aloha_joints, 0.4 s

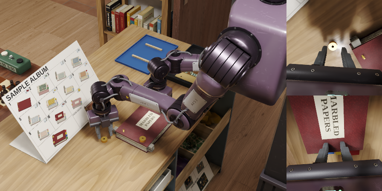R joints 8 -1 -23 80 -39 -87 -28, 434 -35 50, 0 0 -100, 100 0 0, 30. L joints 21 -9 -2 62 51 -80 99, 528 196 43, -1 0 -100, -59 -80 1, 36. Torso joints 926. Base. Camera -229 1032 1204, 43 -62 -65, -83 -56 0
[0.366, -0.158, -0.037, 1.082, 0.883, -1.400, 1.722, 0.33, 0.147, -0.025, -0.397, 1.390, -0.679, -1.522, -0.497, 0.27, 0.926, 0.000, 0.000, 0.000]

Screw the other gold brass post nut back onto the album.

[0.374, -0.158, -0.024, 1.064, 0.842, -1.389, 2.262, 0.33, 0.149, -0.024, -0.399, 1.383, -0.678, -1.518, -0.498, 0.27, 0.926, 0.000, 0.000, 0.000]
